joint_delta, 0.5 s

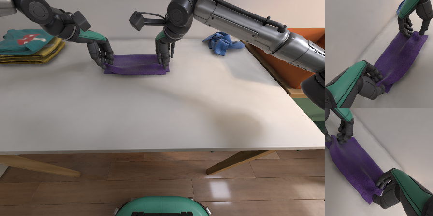R joints 108 25 -77 89 60 -76 46, 654 -3 826, -1 -1 -100, 95 30 -1, 25, tips 15 27 124, 21 68 125, 4 66 125, -13 64 122, -28 66 109. L joints -35 125 56 98 96 -46 21, 650 216 828, 0 -2 -100, -93 37 0, 17, tips 15 -30 124, 21 -62 125, 4 -62 125, -13 -60 122, -28 -63 110. Torso joints 81. Base. Head 0 32. Camera 246 0 1086, 59 0 -81, 0 -100 0

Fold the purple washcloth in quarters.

R500500500500500500500487t500507500i500494500m500492500r500489500l501490500 L500500500500500500500484t500493500i500509500m500509500r500512500l501512499 B500500500
